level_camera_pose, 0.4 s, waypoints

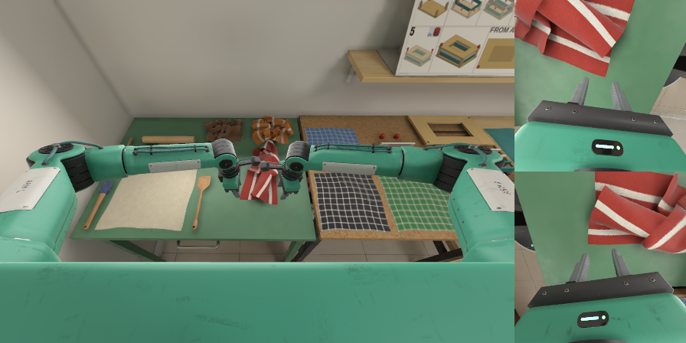R 93 662 370, -14 99 0, -16 -2 99, 44. L -74 665 378, 13 99 -1, 0 -1 -100, 44. Base. Head 0 55. Camera 1506, 0 82 57, 100 0 0
R523666342486599500484498599044 L481666345513599499500499400044 B500500500 E500500

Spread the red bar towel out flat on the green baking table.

R517674342488599500505501600044 L486675347512599500486502401044
